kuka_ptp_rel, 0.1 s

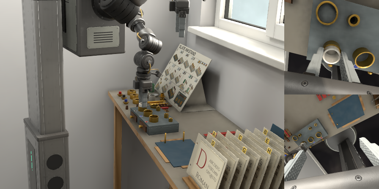R joints 143 15 -125 132 -44 28 -132, 380 -136 457, 0 0 -100, -45 -89 0, 110. L joints 73 19 -116 108 -64 -25 -11, 382 146 76, 0 0 -100, -14 -99 0, 33. Torso joints 895. Base. Camera -502 -1456 701, 46 84 -30, 88 -47 3

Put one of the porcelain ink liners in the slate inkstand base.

R: PTP_REL {A1 0.03, A2 0.01, A3 0.02, A4 0.06, A5 0.01, A6 -0.02, A7 0.05}
L: PTP_REL {A1 0.05, A2 0.00, A3 0.01, A4 0.16, A5 -0.09, A6 -0.10, A7 0.17}
L: GRIP(43.7)
